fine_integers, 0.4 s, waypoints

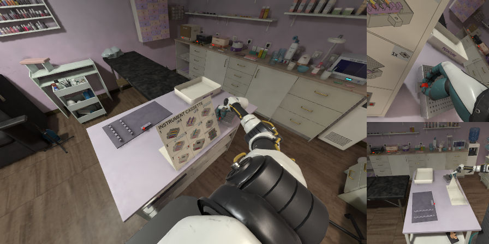R 392 -711 77, 0 0 -100, 96 -27 0, 8, tips 15 34 125, 24 56 125, 6 57 126, -10 43 57, -21 41 52. Base. Head -40 45. Camera 53 -60 713, 54 -45 -71, -64 -77 0
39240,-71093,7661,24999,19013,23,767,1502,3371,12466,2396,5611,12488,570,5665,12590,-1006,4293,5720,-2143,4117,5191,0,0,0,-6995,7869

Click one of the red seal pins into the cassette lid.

39216,-71033,7062,24997,19014,17,0,1511,4180,12249,2290,5147,12373,563,5261,12405,-1016,4304,5719,-2098,4114,5195,-18,-11,-6,-6993,7868
